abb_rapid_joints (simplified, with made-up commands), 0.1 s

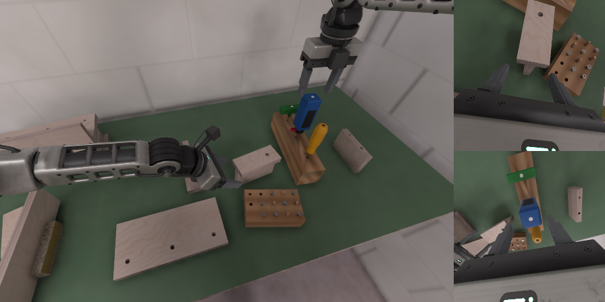R joints 109 28 -119 63 -66 80 19, 569 -227 251, 0 0 -100, 16 -99 0, 64. L joints 60 38 -91 109 -130 37 16, 419 -5 84, 30 -63 -72, -90 -43 0, 76. Torso joints 467. Base. Head 0 50. Camera 117 1 536, 64 0 -77, 1 -100 0
T_ROB_R: MoveAbsJ [108.8,28.3,-119.2,63.2,-66.2,80.4,19.3], v10, fine, tool0;
T_ROB_R: g_MoveTo 64.4;
T_ROB_L: MoveAbsJ [59.6,38.2,-91.1,109.2,-130.2,36.5,15.6], v10, fine, tool0;
T_ROB_L: g_MoveTo 75.5;
Set_torso [467.0];
Set_base [0.0,0.0,0.0];
Set_head [0.4,50.0];

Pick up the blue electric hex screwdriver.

T_ROB_R: MoveAbsJ [108.9,28.4,-119.2,63.4,-66.3,80.3,19.4], v10, fine, tool0;
T_ROB_L: MoveAbsJ [58.2,38.7,-90.9,108.9,-131.9,34.9,15.6], v60, fine, tool0;
Set_base [-0.1,0.0,0.0];
Set_head [0.6,50.0];
